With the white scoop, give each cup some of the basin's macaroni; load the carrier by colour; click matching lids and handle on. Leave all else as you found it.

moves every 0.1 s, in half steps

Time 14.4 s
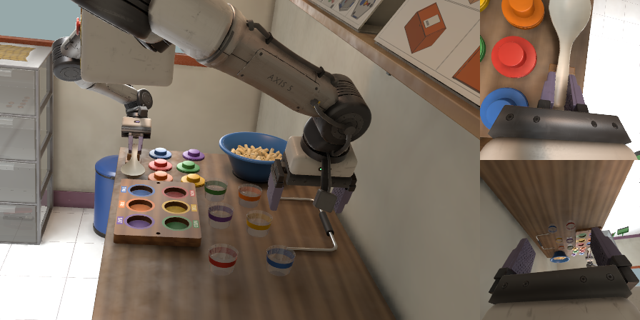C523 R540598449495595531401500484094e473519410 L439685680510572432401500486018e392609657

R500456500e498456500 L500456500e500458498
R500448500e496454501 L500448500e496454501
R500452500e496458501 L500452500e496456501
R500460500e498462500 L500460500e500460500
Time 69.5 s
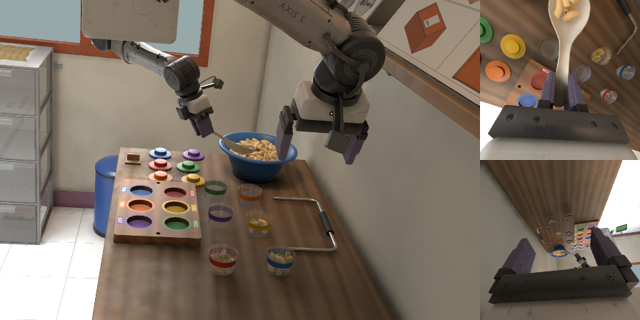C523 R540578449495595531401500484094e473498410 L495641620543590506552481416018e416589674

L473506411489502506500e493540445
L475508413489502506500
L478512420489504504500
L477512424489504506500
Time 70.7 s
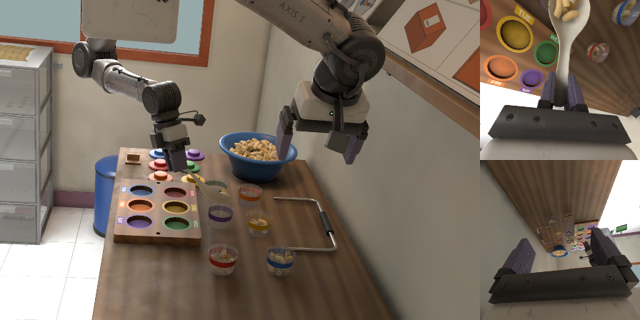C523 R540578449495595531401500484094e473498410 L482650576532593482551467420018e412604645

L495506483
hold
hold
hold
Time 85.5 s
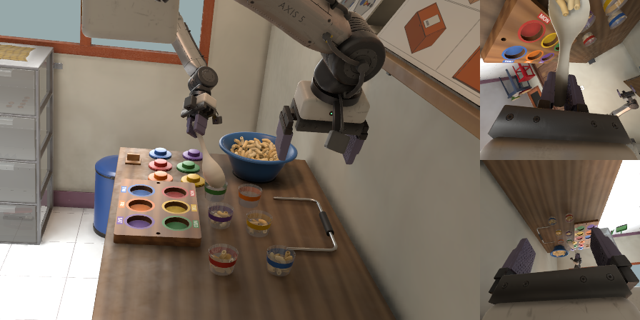C523 R540578449495595531401500484094e473498410 L488647636500563423569444454018e442557702

L527502546459500520500
L527508546459500522500
L526514544459498522500
L524518544459498520500
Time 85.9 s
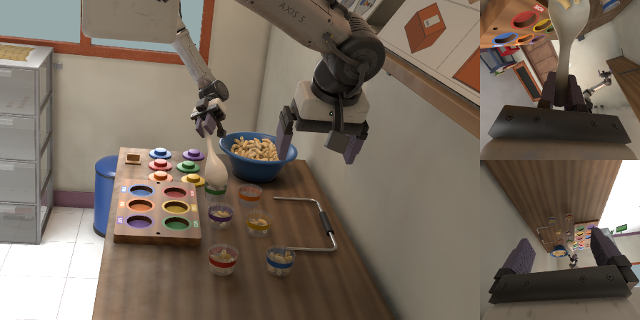C523 R540578449495595531401500484094e473498410 L494648646493536407578445472018e447567697

L524522544461500521500
L519522535466502517500e542574443
L514520523475502513500e530566445
L501514513486500509500e518542463
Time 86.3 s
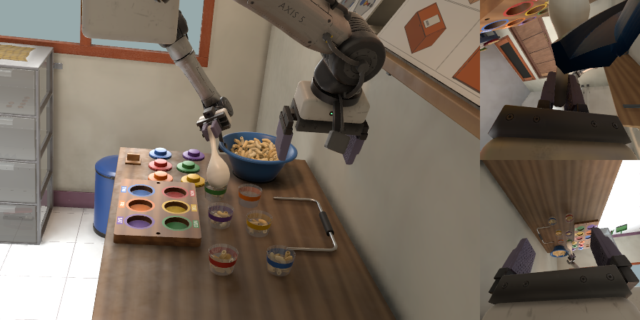C523 R540578449495595530401500484094e473498410 L498653654490509401585450487018e456582686

L501506506495500505500
L500502502
hold
hold
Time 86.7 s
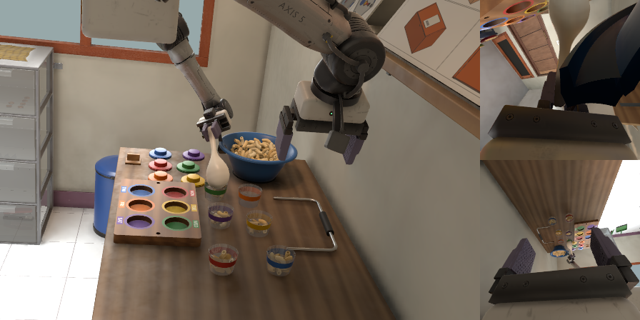C523 R540578449495595531401500484094e473498410 L498653655490508401586451487018e457584684

hold
L494484491511500494500
L488468477523500488500
L480458469532500484500
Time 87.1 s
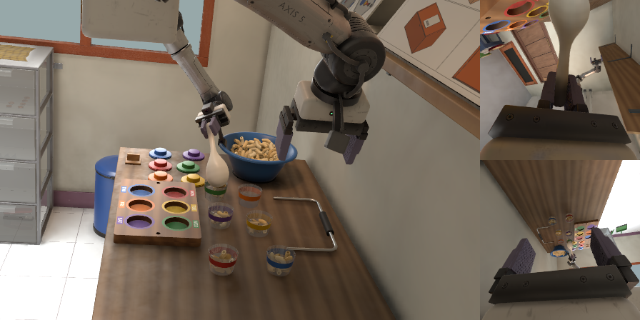C523 R540578449495595531401500484094e473498410 L497650652490516402584448483018e452578689

L479454461539500479500
L481448463541500478500
L495438487544502476500
L508432510544504474500
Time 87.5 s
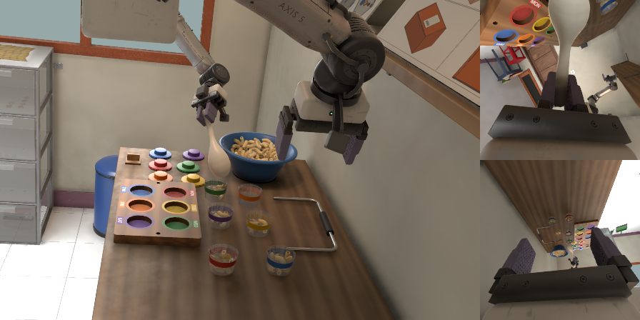C523 R540578449495595531401500484094e473498410 L494639646494546412575444465018e440560701

L516434522544504474500
L521440525543502480500
L537448530540500492500
L554454536538498506500
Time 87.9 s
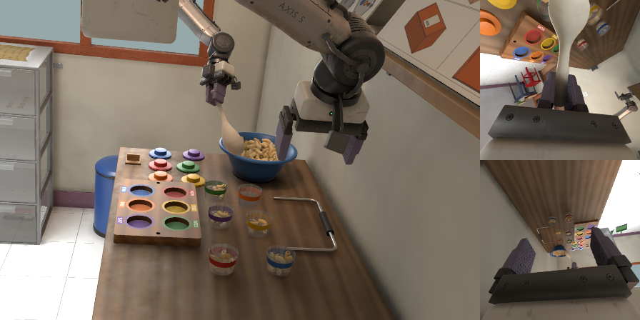C523 R540578449495595531401500484094e473498410 L500625653500575434567451445018e437544706

L575464540531496527500
L590476541524490542500
L597486543521488547500e604546483
L592494541521488545500
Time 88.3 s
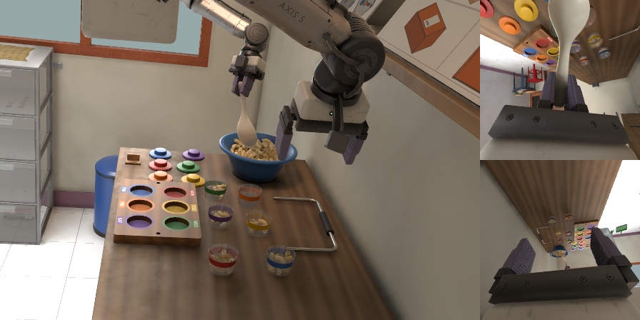C523 R540578449495595531401500484094e473498410 L519620662480583448581484443018e452550704

L573498533517492536500
L547502520511494525500
L521502508
hold
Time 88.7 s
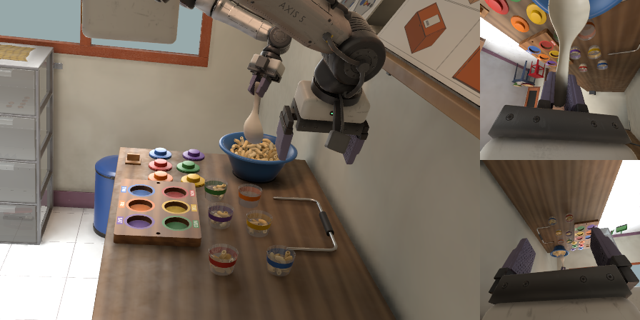C523 R540578449495595531401500484094e473498410 L528620666470583453584500446018e466555700

hold
hold
L502520500500500502500
L502540502497500504500
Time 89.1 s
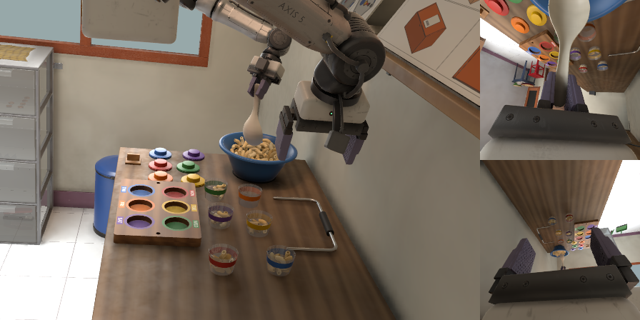C523 R540578449495595531401500484094e473498410 L528623666469582453584501446018e466555700

L500558500
L498566502
L495564495505500497500
L492554488512500492500
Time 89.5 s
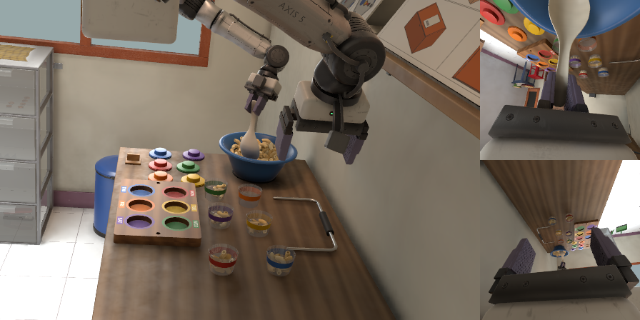C523 R540578449495595531401500484094e473498410 L527636665470583454584501446018e469562696

L489550483519500488500
L486548481521500486500
L486548479524500484500
L488546479528500481500
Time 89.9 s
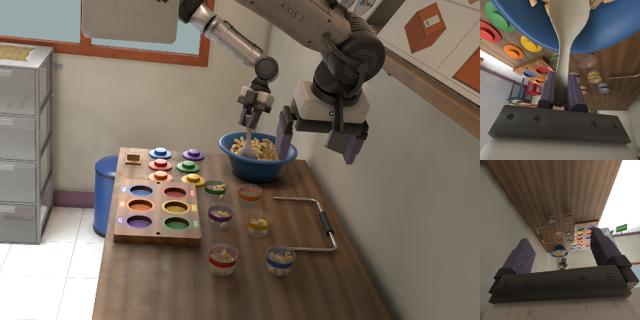C523 R540578449495595531401500484094e473498410 L525647661479593469584501446018e466564696

L488546481533500478500
L489544485535500479500e493508496
L492540490533500478500e497510495
L499536496531500480500
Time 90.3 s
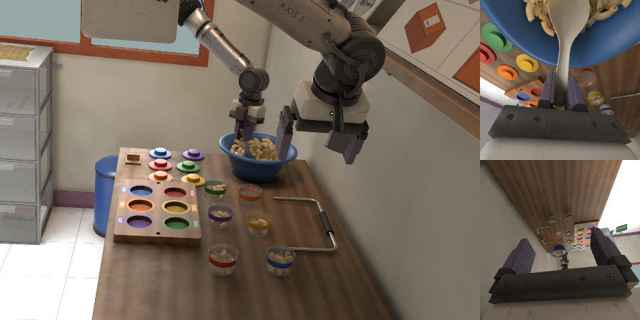C523 R540578449495595531401500484094e473498410 L523656658495600493584500446018e464566695

L503530507524500484500
L507522516518500490500
L510518520516500491500
L512516521516500491500
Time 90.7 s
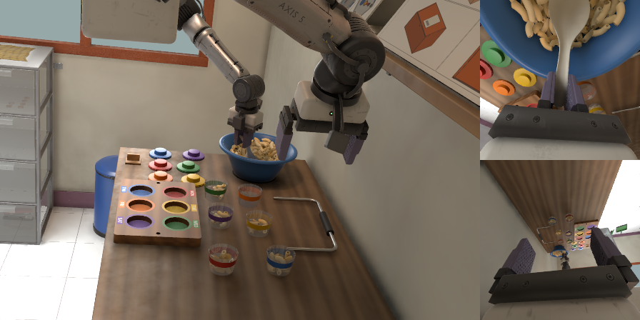C523 R540578449495595531401500484094e473498410 L524660660503600506584500446018e464569693

L510514518518500490500
L509510516521500488500
L504500509521500486500
L498488498521500486500
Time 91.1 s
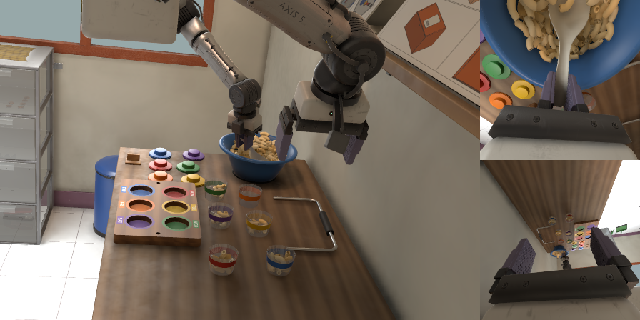C523 R540578449495595531401500484094e473498410 L526662663513597521584500446018e464572692

L496476491518500490500
L492462488509500494500
L487440485491502502500
L480424486475506511500
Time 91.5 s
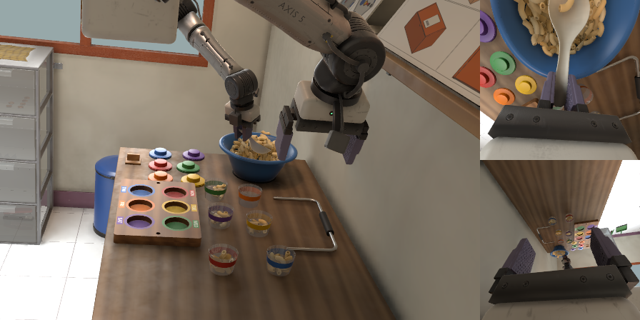C523 R540578449495595531401500484094e473498410 L524654660516596524584500445018e461569694

L468434497466518507500
L455456511462530498500
L447472522458536493500
L454478525459536492500
